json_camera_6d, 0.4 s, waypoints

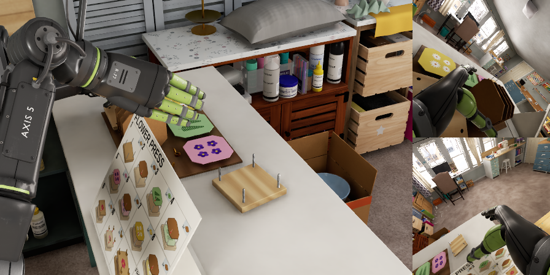R -66 -78 850, 28 13 95, 91 28 -30, 96, tips 15 -12 123, 21 106 124, 4 106 125, -13 107 122, -28 104 102. L -219 -108 1605, 36 55 -75, -93 21 -29, 96, tips 15 33 110, 21 -126 110, 4 -127 112, -12 -127 107, -30 -122 87. Base. Camera 870, -4 -84 -54
{"right": {"position": [-0.066, -0.078, 0.850], "rotation": [0.306, -0.951, 0.038, 0.911, 0.281, -0.301], "gripper": 0.096, "thumb": [0.015, -0.012, 0.123], "index": [0.021, 0.106, 0.124], "middle": [0.004, 0.106, 0.125], "ring": [-0.013, 0.107, 0.122], "little": [-0.028, 0.104, 0.102]}, "left": {"position": [-0.219, -0.108, 1.605], "rotation": [-0.001, -0.807, -0.591, -0.933, 0.214, -0.291], "gripper": 0.096, "thumb": [0.015, 0.033, 0.110], "index": [0.021, -0.126, 0.110], "middle": [0.004, -0.127, 0.112], "ring": [-0.012, -0.127, 0.107], "little": [-0.030, -0.122, 0.087]}, "base": [0.000, 0.000, 0.000]}

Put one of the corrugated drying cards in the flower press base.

{"right": {"position": [-0.065, -0.077, 0.850], "rotation": [0.307, -0.951, 0.037, 0.911, 0.283, -0.300], "gripper": 0.096, "thumb": [0.015, -0.012, 0.123], "index": [0.021, 0.106, 0.124], "middle": [0.004, 0.106, 0.125], "ring": [-0.013, 0.107, 0.122], "little": [-0.028, 0.104, 0.102]}, "left": {"position": [-0.207, -0.084, 1.577], "rotation": [0.000, -0.808, -0.589, -0.936, 0.208, -0.285], "gripper": 0.096, "thumb": [0.015, 0.033, 0.110], "index": [0.021, -0.126, 0.110], "middle": [0.004, -0.127, 0.112], "ring": [-0.012, -0.127, 0.108], "little": [-0.030, -0.123, 0.087]}, "base": [0.000, 0.000, 0.000]}
